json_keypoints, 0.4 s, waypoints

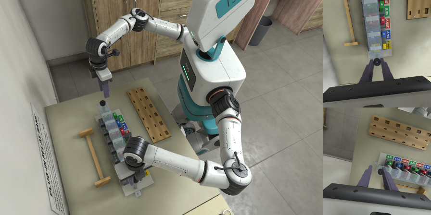R 529 -19 162, -1 0 -100, -36 93 0, 38. L 441 405 117, 0 1 -100, -96 -30 0, 26. Base. Camera 478 678 952, -20 -57 -80, -97 21 10
{"right": {"points": [530.2, -18.6, 282.0, 539.5, -45.6, 162.0, 518.8, 8.3, 162.1]}, "left": {"points": [440.5, 404.6, 237.2, 418.6, 398.6, 117.2, 462.7, 412.2, 117.3]}, "base": [0.0, 0.0, 0.000]}

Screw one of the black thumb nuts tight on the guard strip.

{"right": {"points": [544.5, 9.6, 252.9, 559.0, -15.5, 132.9, 530.6, 34.7, 132.8]}, "left": {"points": [440.1, 404.7, 236.1, 423.2, 400.0, 116.0, 457.7, 410.7, 116.2]}, "base": [0.1, 0.0, 0.000]}
